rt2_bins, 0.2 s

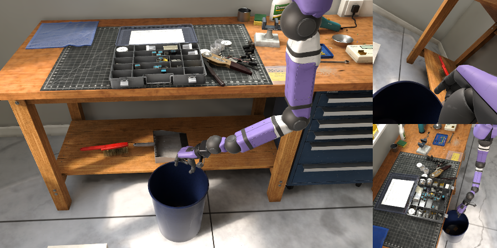R 346 -85 534, 12 -4 -99, 85 -52 12, 35, tips 15 10 122, 15 85 123, 6 36 86, -8 31 78, -18 32 70. Camera 376 884 1594, -4 -77 -64, -100 5 0

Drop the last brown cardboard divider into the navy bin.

0 128 132 147 128 126 128 159 128 128 128 128 128 128 128 128 128 128 128 128 128 128 128
